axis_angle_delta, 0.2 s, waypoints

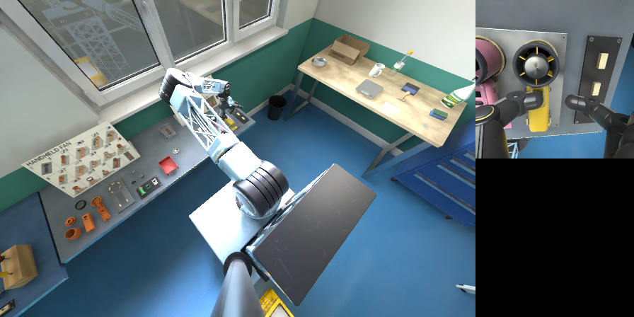R 728 -399 63, 0 -12 -99, 0 -99 12, 31, tips 0 -29 160, 30 125 156, 0 25 160, -30 124 157. Camera -11 159 1025, 36 -32 -88, -67 -75 0

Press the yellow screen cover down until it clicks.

position: -0.7 0.1 2.8; rotation: 0.12 -0.99 0.08 6.0; gripper: 5.2; thumb: 0.0 -1.2 0.1; index: 0.0 0.0 0.0; middle: 0.0 1.0 0.1; ring: 0.0 0.1 -0.1
